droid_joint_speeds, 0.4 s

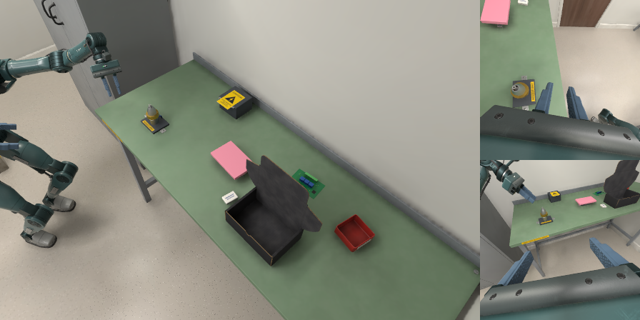R joints 68 51 -21 127 -103 84 18, 450 -171 273, 72 52 -45, 63 -76 13, 110. L joints 93 18 -39 44 -105 93 -34, 670 153 226, 35 -54 -77, -84 -55 1, 28. Torso joints 279. Base. Camera 1361 -802 1136, -11 60 -79, 99 17 0

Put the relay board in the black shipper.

[0.00, 0.00, 0.00, 0.00, 0.00, 0.00, 0.00, 0.00, 0.07, -0.06, -0.02, -0.20, -0.02, -0.03, -0.10, 0.75, 0.000, 0.000, 0.000, 0.000]
